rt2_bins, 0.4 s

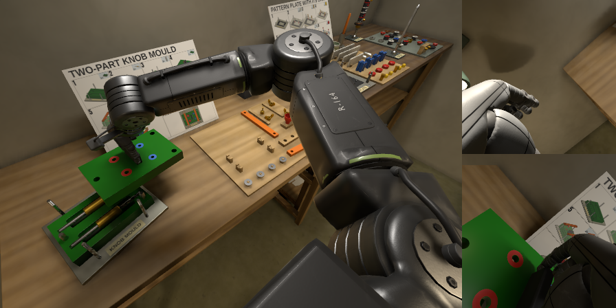R 562 -86 161, 0 -1 -100, 99 16 0, 36, tips 12 7 105, 12 73 107, 5 38 53, -8 36 47, -19 36 42. L 477 343 345, 0 0 -100, -100 0 0, 81, tips 13 10 103, 18 -89 104, 3 -90 105, -11 -90 102, -24 -88 86. Base. Head -38 46. Camera 118 -50 538, 55 -43 -72, -62 -78 0

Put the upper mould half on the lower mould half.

0 118 196 120 128 127 137 187 128 128 128 128 128 128 128 128 128 128 128 128 128 128 128 128 129 128 128 128 128 0 128 128 128 128 128 128 128 128 128 128 128 128 128 128 128 128 128 128 128 128
